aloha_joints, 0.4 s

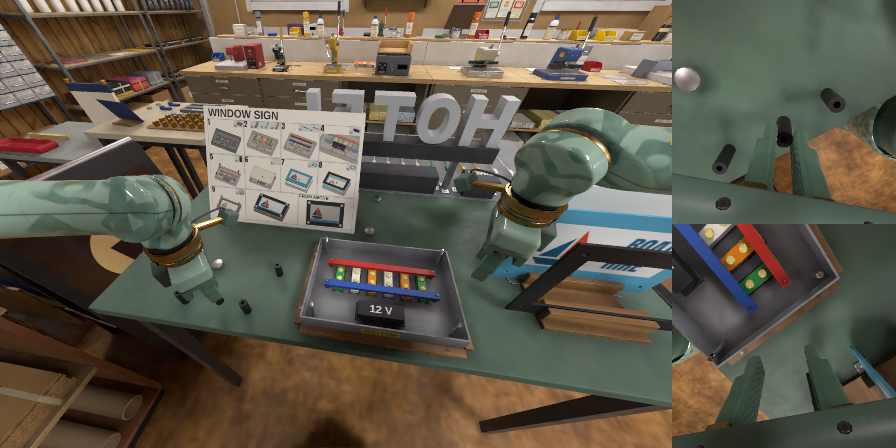R joints 128 60 -114 125 -110 99 -27, 419 -259 121, 1 0 -100, 85 -53 1, 39. L joints 120 57 -116 129 118 -89 43, 400 236 60, 1 -1 -100, -80 -60 0, 14. Torso joints 260. Base. Head 0 44. Camera 182 0 448, 72 0 -70, 0 -100 0
[2.100, 0.995, -2.033, 2.259, 2.058, -1.561, 0.751, 0.13, 2.239, 1.040, -1.982, 2.175, -1.912, 1.734, -0.465, 0.35, 0.260, 0.000, 0.000, 0.000, 0.001, 0.768]

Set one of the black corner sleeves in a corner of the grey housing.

[2.275, 0.838, -2.009, 2.147, 2.312, -1.611, 0.912, 0.00, 2.232, 1.041, -1.980, 2.171, -1.914, 1.733, -0.469, 0.35, 0.260, 0.000, 0.000, 0.000, 0.001, 0.768]
